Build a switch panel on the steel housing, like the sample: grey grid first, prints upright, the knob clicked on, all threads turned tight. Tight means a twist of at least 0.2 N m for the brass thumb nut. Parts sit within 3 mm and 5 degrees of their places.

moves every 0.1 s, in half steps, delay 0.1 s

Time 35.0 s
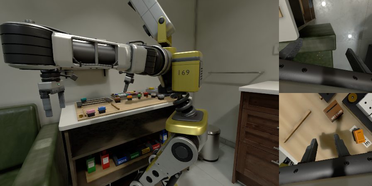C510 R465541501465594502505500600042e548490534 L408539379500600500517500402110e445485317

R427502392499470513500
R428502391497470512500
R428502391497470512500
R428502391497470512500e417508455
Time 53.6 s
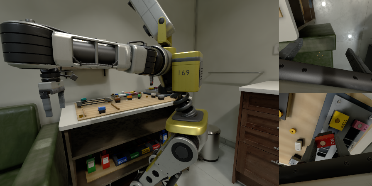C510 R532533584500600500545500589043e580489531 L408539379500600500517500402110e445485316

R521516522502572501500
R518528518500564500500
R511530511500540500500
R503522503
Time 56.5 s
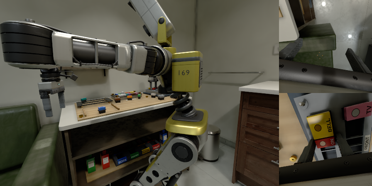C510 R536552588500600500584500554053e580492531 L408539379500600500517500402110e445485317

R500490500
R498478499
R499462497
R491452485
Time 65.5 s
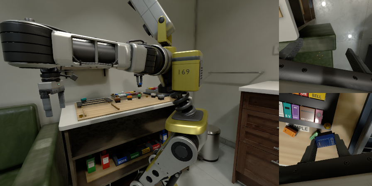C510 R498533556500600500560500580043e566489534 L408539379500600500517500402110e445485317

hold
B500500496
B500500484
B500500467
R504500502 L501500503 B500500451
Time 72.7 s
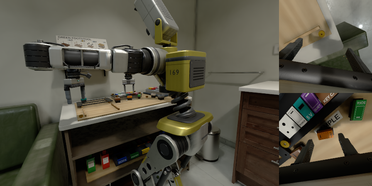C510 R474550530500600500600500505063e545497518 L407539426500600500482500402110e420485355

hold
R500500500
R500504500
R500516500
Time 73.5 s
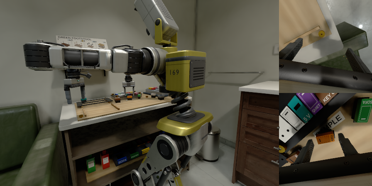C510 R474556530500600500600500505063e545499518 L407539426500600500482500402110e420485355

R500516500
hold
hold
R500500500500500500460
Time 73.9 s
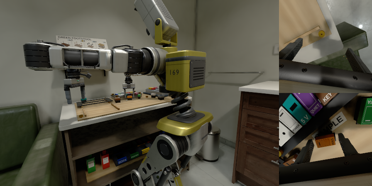C510 R474559530500600500600500505063e545501517 L407539426500600500482500402110e420485355

R500500500500500500460
R500500500500500500460
R500500500500500500490
R500500500500500500490
R500500500500500500490
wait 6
R502500501
hold
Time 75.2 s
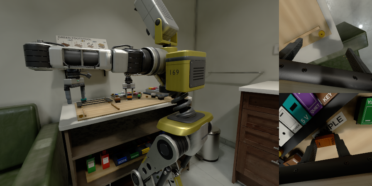C510 R474559530500600500600500505043e545501517 L407539426500600500482500402110e420485355

hold
hold
R500492500
R502480501
R511462509499498502500
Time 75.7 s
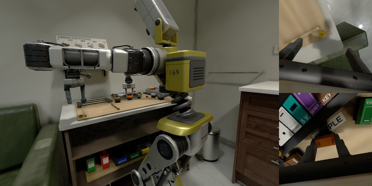C510 R474558530500600500600500505043e545501517 L407539426500600500482500402110e420485355

R526448521500494500500
R545434538500490500500
R560430548500486500500
R576446562500484500500
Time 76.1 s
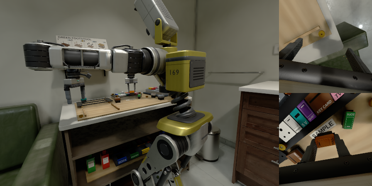C510 R481546536500600500599500510043e551496520 L407539426500600500482500402110e420485355

R587468568498480499500
R589480573498478499500
R589482573500480500500
R591484574501480498500
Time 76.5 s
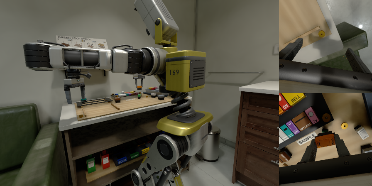C510 R500539551500600499597501525043e565492524 L407539426500600500482500402110e420485355

R591484574501478498500
R591484574500478500500
R591484574502480501500
R591490574502480501500
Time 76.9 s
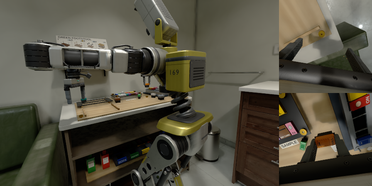C510 R520535567500600499592500540043e576490525 L407539426500600500482500402110e420485355

R586498570500480500500
R573512558500482500500
R555524544501486498500
R531528526
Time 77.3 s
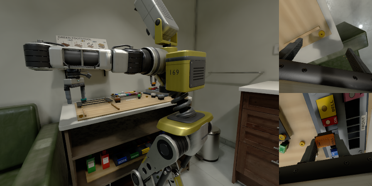C510 R537536581499600499585501552043e582489525 L407539426500600500482500402110e420485355

R511522511
R501512503502498501500
hold
hold
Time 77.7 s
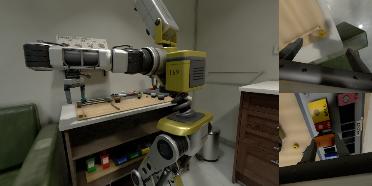C510 R540540583500600500584500554043e582491525 L407539426500600500482500402110e420485355

hold
R498506499
R498514499
R498524499
R498528499
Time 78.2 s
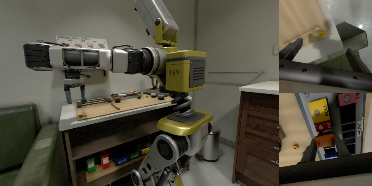C510 R539541583500600500584500554043e582491525 L407539426500600500482500402110e420485355

R500528500
R500524500
R500524500
R500524500
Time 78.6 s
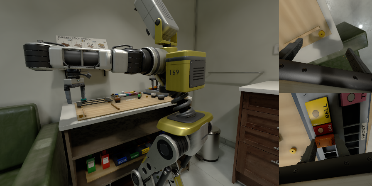C510 R539547583500600500584500554043e582494525 L407539426500600500482500402110e420485355

R500520500
R500514500
hold
hold
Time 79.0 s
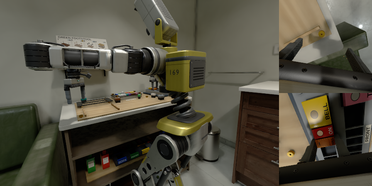C510 R539551583500600500584500554043e582495525 L407539426500600500482500402110e420485355

R500502500500500500510
hold
hold
hold
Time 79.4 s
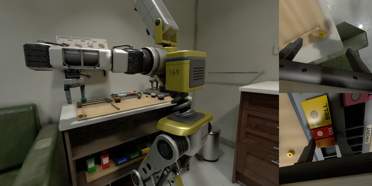C510 R539552583500600500584500554053e582496525 L407539426500600500482500402110e420485355

hold
R499492502
R500480500
R498466499
R493456495
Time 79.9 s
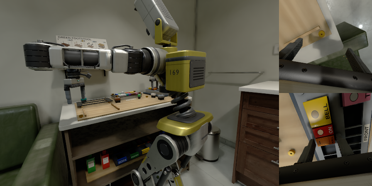C510 R539549583500600500584500554053e582495525 L407539426500600500482500402110e420485355

R472456480502502501500
R447462461506504502510
R426478444507504505500
R413492434507504505500
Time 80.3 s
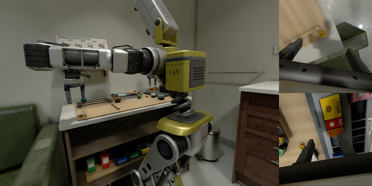C510 R533541579499600502585500553058e583492525 L407539426500600500482500402110e420485355

R403502430507506505500
R401504429508506506500
R404504428508506506500e468500500
R406506429508506506500
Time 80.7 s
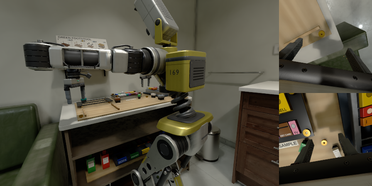C510 R511540562495599510587500549063e579493525 L407539426500600500482500402110e420485355

R405504431508504506500
R403506430508504506500
R404506428508506506500
R406506429508506506500
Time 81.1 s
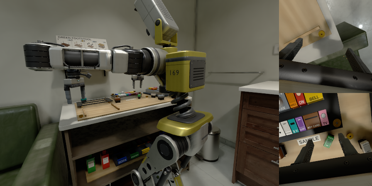C510 R492541549492598516589500546063e567493524 L407539426500600500482500402110e420485355

R406504429511504505500
R403504430511504505500
R403504430508506506500
R406506429508506506500
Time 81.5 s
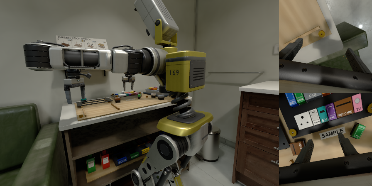C510 R469542531489596524591500542063e549494520 L407539426500600500482500402110e420485355

R411514433509504504500
R418520441509504504500
R442528457
R469528476503502503500
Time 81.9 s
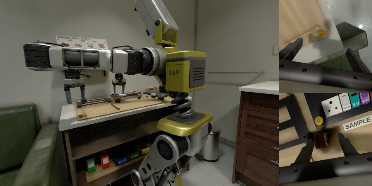C510 R451546517488594531592499539063e531494510 L407539426500600500482500402110e420485355

R489518491
R497506497
hold
R500500500
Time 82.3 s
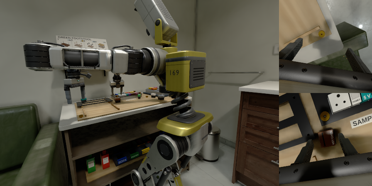C510 R448549515487594532592500538063e527496506 L407539426500600500482500402110e420485355

R500502500
R500508500
R502516501
R502526501
R501532503500502500500
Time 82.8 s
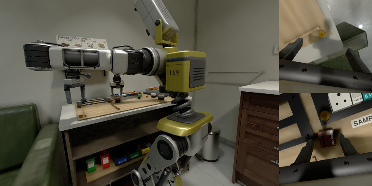C510 R448551515487594531592500538063e527497506 L407539426500600500482500402110e420485355

R500530500
R500524500
R500516500
R500510500
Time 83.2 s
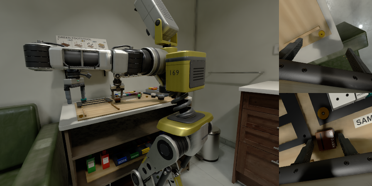C510 R448557515487594531593500538063e527500506 L407539426500600500482500402110e420485355

hold
hold
R500500500500500500460
R500500500500500500460
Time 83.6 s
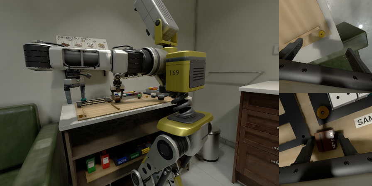C510 R448558515487594531593500538063e527501505 L407539426500600500482500402110e420485355

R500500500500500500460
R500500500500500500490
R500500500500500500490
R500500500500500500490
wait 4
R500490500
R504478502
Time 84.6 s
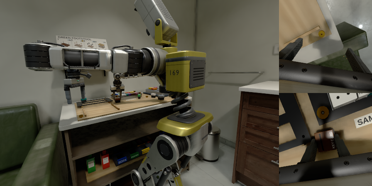C510 R448558515487594531593500538043e527501505 L407539426500600500482500402110e420485355

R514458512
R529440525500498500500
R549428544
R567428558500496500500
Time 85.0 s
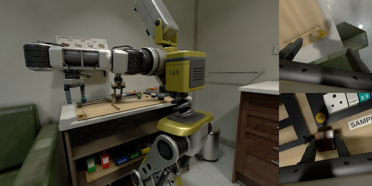C510 R451550518487594532592500538044e530497509 L407539426500600500482500402110e420485355

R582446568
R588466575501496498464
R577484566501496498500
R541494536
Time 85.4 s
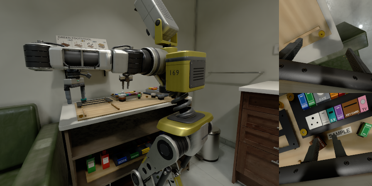C510 R468538532486594532591500541024e548491519 L407539426500600500482500402110e420485355

hold
hold
R490498492500494500540
R482498482500486500540
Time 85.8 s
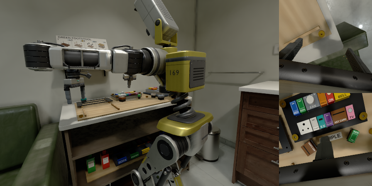C510 R473537537486594531591500542000e553491521 L407539426500600500482500402110e420485355

R463512463500474500540
R448530448500464500523
R444546442500460500500
R450550447500464500500
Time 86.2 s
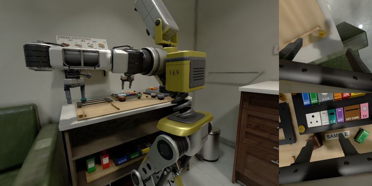C510 R466540530480594528582500557063e548493520 L407539426500600500482500402110e420485355

R465542464500474500500
R480528481500486500500
R492514493
hold
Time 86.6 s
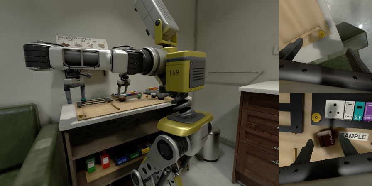C510 R458548522476594524569499572063e543497517 L407539426500600500482500402110e420485355

R500502500499500502500
hold
hold
R502512501
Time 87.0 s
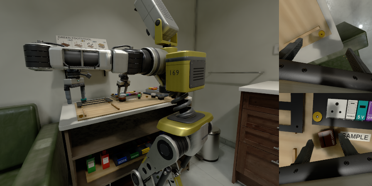C510 R458549521475594524568500573063e543498517 L407539426500600500482500402110e420485355

R504526502
R504534502
R501532503
R499526502
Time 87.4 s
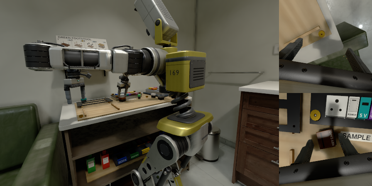C510 R458553521475594523568500573063e544500517 L407539426500600500482500402110e420485355

R500518500
R501508498
hold
R500500500
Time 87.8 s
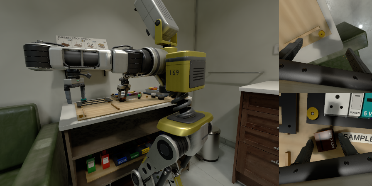C510 R458558521475594523569500573063e544502516 L407539426500600500482500402110e420485355

R499500502500500500460
R500500500500500500460
R500500500500500500460
R500500500500500500490
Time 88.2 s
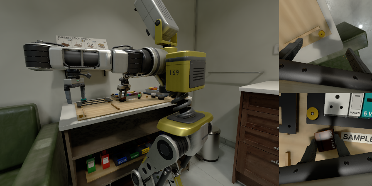C510 R458558521475594523569500573043e544502516 L407539426500600500482500402110e420485355

R500500500500500500490
R500500500500500500490
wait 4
R500492500
R500480500
R503456503
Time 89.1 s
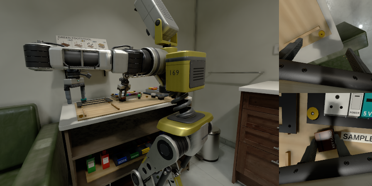C510 R458557521475594524569500573043e544502517 L407539426500600500482500402110e420485355

R510436508
R529424525500502500500
R550426542500504500500
R570444561500506500500
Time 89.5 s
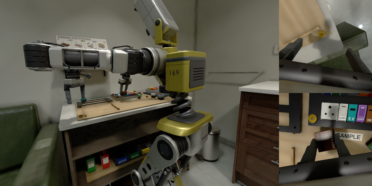C510 R462543525475594524569500572043e547496519 L407539426500600500482500402110e420485355

R581468572499506497500
R587482577499508497500
R588486580500508500500
R591488578500508500500
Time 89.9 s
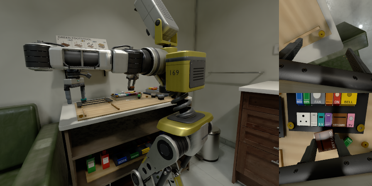C510 R480536541477594525573500568043e562492524 L407539426500600500482500402110e420485355

R591492578500506500500
R590494580500506500500
R590494580500508500500
R591494578501508498500e561490495
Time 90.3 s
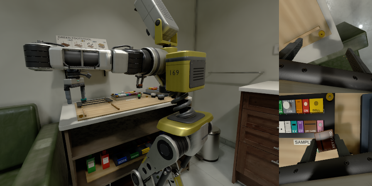C510 R500534558478594526576500565043e579492525 L407539426500600500482500402110e420485355

R589492578501508498500
R588492580500508500500
R588492580502506501500
R591496578502506501500
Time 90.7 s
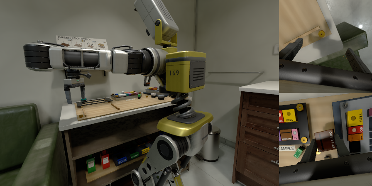C510 R519533575479594527580500560043e591491524 L407539426500600500482500402110e420485355

R591498578500508500500
R588500580500508500500
R585506576501506498500
R574518563501506498500
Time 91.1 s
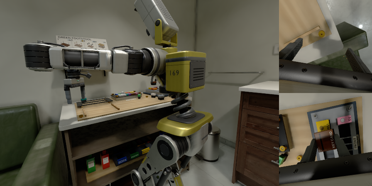C510 R539533592480594528583500556043e596491522 L407539426500600500482500402110e420485355

R556526549
R532526528502502501500
R511520511502502501500
R501510503
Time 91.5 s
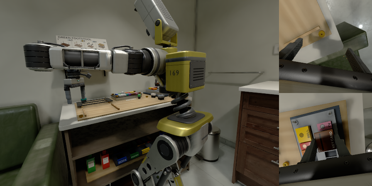C510 R549538601481594529584500554043e595492523 L407539426500600500482500402110e420485355

hold
hold
hold
R498506499
R498516499
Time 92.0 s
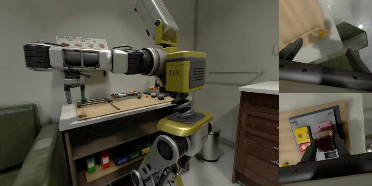C510 R549539601481594529584500554043e595493523 L407539426500600500482500402110e420485355

R501524498
R501528498
R501528498
R500526500
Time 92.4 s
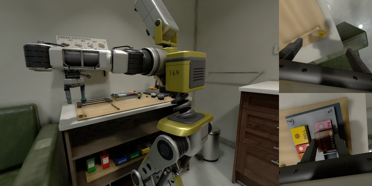C510 R549544601481594529584500554043e595494522 L407539426500600500482500402110e420485355

R500524500
R500524500
R500518500
R500514500
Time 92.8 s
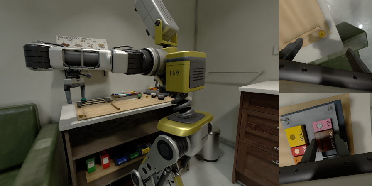C510 R549549601481594529584500554043e595496522 L407539426500600500482500402110e420485355

hold
hold
hold
R500504500498500499510
hold
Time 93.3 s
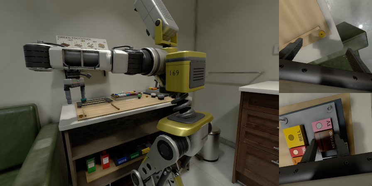C510 R549550601481594529584500554043e595497522 L407539426500600500482500402110e420485355

hold
hold
R500494500
R500486500
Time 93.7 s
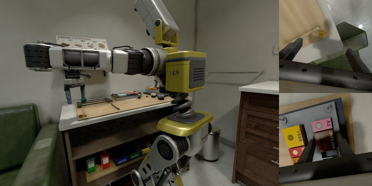C510 R549551601482594528584500554053e595497522 L407539426500600500482500402110e420485355

R500472500
R499458497
R483454482500492500500
R459460457500482500500
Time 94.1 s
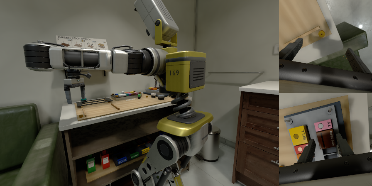C510 R549544600481594528584500554053e595495522 L407539426500600500482500402110e420485355

R439472434500472500500
R426486418500464500500e517492496
R418496410500462500500
R415502407500462500500
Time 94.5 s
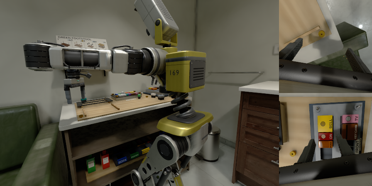C510 R535539585476594524570500572053e599493521 L407539426500600500482500402110e420485355

R415506407498460499500
R415510407498460499500
R417514408499460502500
R417514408499462502500
